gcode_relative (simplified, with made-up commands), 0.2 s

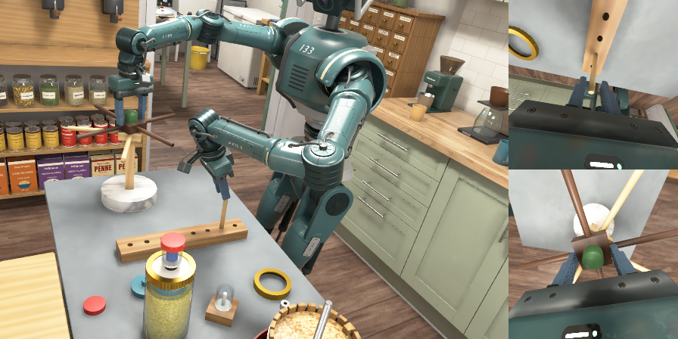R 582 14 1064, -1 0 -100, 83 56 -1, 60. L 355 224 952, -34 -7 -94, 20 -98 0, 27. Base. Camera 637 1122 1518, -33 -82 -46, -94 29 16

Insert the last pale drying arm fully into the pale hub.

T1 G91 G1 X-0.3 Y-0.2 Z-0.8 A0.0 B0.0 C1.5 S49.3
T2 G91 G1 X-6.5 Y-1.8 Z-19.1
